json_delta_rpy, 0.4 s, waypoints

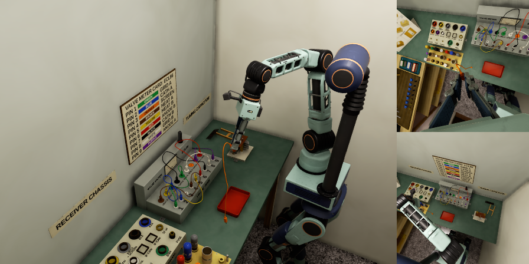R 245 398 487, 11 28 -95, 59 -79 -16, 11. Base. Camera -212 1305 1226, 47 -68 -56, -83 -56 0

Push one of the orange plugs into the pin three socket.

{"arm": {"position": {"x": 1.1, "y": 7.0, "z": -99.8}, "rotation": {"roll": 7.3, "pitch": -2.1, "yaw": -1.2}, "grip": 0.00}, "base": {"forward": 0.1, "left": 0.1, "turn_left": 0.0}}
